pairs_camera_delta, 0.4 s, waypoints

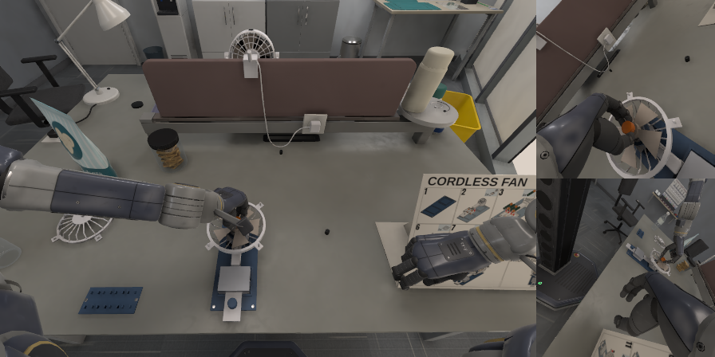R 302 209 470, 0 67 75, -100 0 0, 34, tips 15 22 125, 24 71 125, 6 71 125, -10 40 66, -21 39 60. L -84 111 605, -1 67 74, -42 67 -61, 16, tips 15 -32 123, 24 -63 124, 6 -63 124, -10 -43 56, -22 -42 51. Base. Head 0 48. Camera 623, 0 -67 -74

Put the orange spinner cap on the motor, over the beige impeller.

R: position x=+0 y=+0 z=+1 grip=-1 thumb thumb_x=+0 thumb_y=+1 thumb_z=+0 middle middle_x=+0 middle_y=+0 middle_z=+0 ring ring_x=+0 ring_y=+0 ring_z=+0 little little_x=+1 little_y=+0 little_z=+0 | L: position x=-2 y=+0 z=+2 rotation rx=-0.2 ry=+17.9 rz=+18.9 grip=-15 thumb thumb_x=+1 thumb_y=-17 thumb_z=-6 index index_x=-2 index_y=+8 index_z=-3 middle middle_x=+0 middle_y=+7 middle_z=-2 ring ring_x=+0 ring_y=+1 ring_z=+0 little little_x=+1 little_y=+0 little_z=+0 | base forward=+0 left=+0 turn_left=+0.0 | head pan=-0.1 tilt=+0.0
